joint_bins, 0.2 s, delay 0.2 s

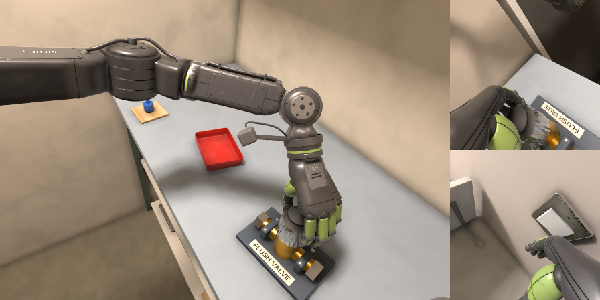R joints 29 7 -4 123 -13 -59 91, 590 -227 1211, 90 42 -7, 43 -87 25, 96, tips 15 -12 123, 21 106 124, 4 106 125, -13 107 122, -28 104 102. L joints 79 11 -85 52 113 -67 -65, 556 -22 928, 0 0 -100, 15 99 0, 52, tips 14 -13 124, 21 -80 125, 4 -80 125, -13 -77 122, -28 -79 109. Torso joints 447. Camera 290 -188 1359, 37 64 -67, 89 -46 6

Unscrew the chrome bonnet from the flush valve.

128 128 128 128 128 128 128 255 128 128 128 128 128 128 128 128 128 128 128 128 128 128 128 143 137 102 161 87 161 224 94 129 126 127 128 132 126 128 132 127 128 132 128 128 132 128 128
